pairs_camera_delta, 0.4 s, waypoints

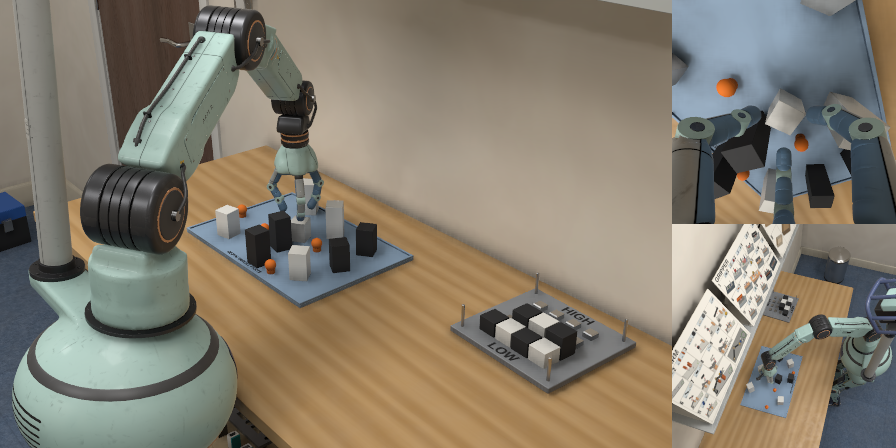R -83 -36 1926, 3 90 44, 94 13 -32, 54, tips 0 -35 146, 30 17 146, -31 18 147. Base. Camera 897, -3 -90 -44

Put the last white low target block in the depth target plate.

position x=+1 y=+26 z=+13 rotation rx=+0.1 ry=+0.0 rz=+0.0 grip=+1 thumb thumb_x=+0 thumb_y=+0 thumb_z=+0 index index_x=+0 index_y=+0 index_z=+0 middle middle_x=+0 middle_y=+0 middle_z=+0
